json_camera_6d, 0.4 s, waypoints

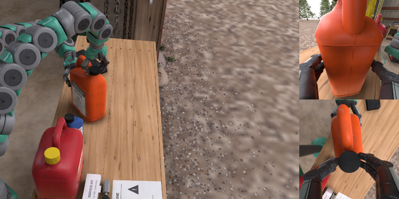R -242 -129 1404, -21 62 76, 82 -32 48, 42, tips 0 -30 145, 12 28 146, -12 29 146. L -336 -89 1569, 44 79 -43, -86 25 -44, 101, tips 0 56 147, 12 -63 148, -12 -61 148. Camera 1990, 11 -75 -65
{"right": {"position": [-0.242, -0.129, 1.404], "rotation": [-0.539, -0.720, 0.437, 0.817, -0.320, 0.480], "gripper": 0.042, "thumb": [0.000, -0.030, 0.145], "index": [0.012, 0.028, 0.146], "middle": [-0.012, 0.029, 0.146]}, "left": {"position": [-0.336, -0.089, 1.569], "rotation": [0.238, -0.562, -0.792, -0.865, 0.249, -0.436], "gripper": 0.101, "thumb": [0.000, 0.056, 0.147], "index": [0.012, -0.063, 0.148], "middle": [-0.012, -0.061, 0.148]}}

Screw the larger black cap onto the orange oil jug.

{"right": {"position": [-0.242, -0.132, 1.402], "rotation": [0.015, -0.794, 0.607, 0.989, 0.101, 0.108], "gripper": 0.027, "thumb": [0.000, -0.003, 0.135], "index": [0.012, 0.010, 0.141], "middle": [-0.012, 0.007, 0.140]}, "left": {"position": [-0.337, -0.089, 1.569], "rotation": [0.232, -0.559, -0.796, -0.868, 0.250, -0.429], "gripper": 0.086, "thumb": [0.000, 0.035, 0.147], "index": [0.012, -0.037, 0.150], "middle": [-0.012, -0.040, 0.150]}}
